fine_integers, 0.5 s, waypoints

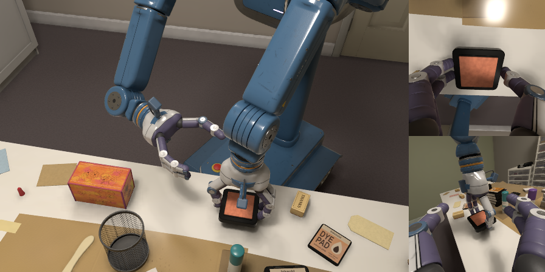R 619 153 144, 0 100 0, 99 0 -13, 97, tips 0 -57 146, 12 57 147, -12 56 147. L 615 258 47, -1 0 -100, 48 -88 -1, 74, tips 0 47 145, 12 -44 146, -12 -44 146. Camera 985 462 684, -54 -44 -72, -65 76 1
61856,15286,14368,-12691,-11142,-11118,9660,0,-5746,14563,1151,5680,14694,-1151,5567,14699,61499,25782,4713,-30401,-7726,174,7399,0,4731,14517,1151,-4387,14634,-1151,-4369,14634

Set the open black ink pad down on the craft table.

61841,15198,14368,-12593,-11227,-11088,9650,0,-5735,14569,1152,5641,14699,-1152,5606,14694,61505,25799,1597,-30395,-7767,74,5860,0,2383,14224,1152,-2324,14342,-1151,-2310,14339
